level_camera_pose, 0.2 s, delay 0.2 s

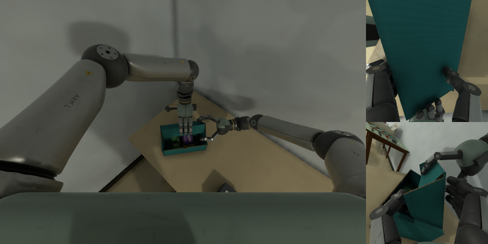R 97 631 363, -99 6 -12, -13 -63 77, 84, tips 0 -53 145, 23 49 146, 0 49 146, -23 49 147. L 11 625 377, 2 94 -33, -3 33 94, 70, tips 0 42 145, 23 -48 146, 0 -45 146, -23 -44 146. Base. Head 0 57. Camera 775, 0 84 54, 100 0 0
R524658341401506488487437577084t500500500i500500500m500500500r500500500 L503656344502594467497533594070t500500500i500500500m500500500r500500500 B500500500 E500500

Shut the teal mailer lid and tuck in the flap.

R532658341401506488487437577088i500503500m500503500r500503499 L503657344502594467497533594071t500502500i500504500m500502500
